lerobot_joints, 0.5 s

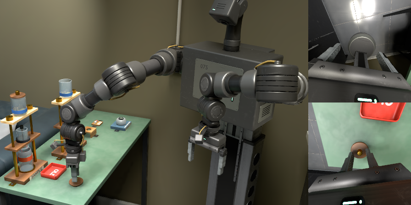R joints 93 -10 133 82 48 8 61, 558 -364 39, 0 0 -100, -71 -70 0, 36. L joints 110 18 -104 136 -71 7 -153, 365 130 234, 0 0 -100, 0 -100 0, 110. Torso joints 749. Base. Camera 1233 664 853, -69 -62 -37, -68 73 3
{"right_j1.pos": 93.0, "right_j2.pos": -10.1, "right_j3.pos": 133.1, "right_j4.pos": 81.9, "right_j5.pos": 48.0, "right_j6.pos": 8.4, "right_j7.pos": 61.4, "right_grip.pos": 33, "left_j1.pos": 109.6, "left_j2.pos": 17.9, "left_j3.pos": -104.4, "left_j4.pos": 136.3, "left_j5.pos": -71.0, "left_j6.pos": 7.0, "left_j7.pos": -152.7, "left_grip.pos": 100, "t1.pos": 749.0, "forward.pos": 0.0, "left.pos": 0.0, "turn_left.pos": 0.0}

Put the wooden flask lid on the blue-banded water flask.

{"right_j1.pos": 90.8, "right_j2.pos": -10.6, "right_j3.pos": 131.2, "right_j4.pos": 80.3, "right_j5.pos": 49.5, "right_j6.pos": 7.1, "right_j7.pos": 63.2, "right_grip.pos": 0, "left_j1.pos": 109.4, "left_j2.pos": 17.8, "left_j3.pos": -104.5, "left_j4.pos": 136.2, "left_j5.pos": -71.0, "left_j6.pos": 6.9, "left_j7.pos": -152.7, "left_grip.pos": 100, "t1.pos": 749.8, "forward.pos": 0.0, "left.pos": 0.0, "turn_left.pos": 0.0}
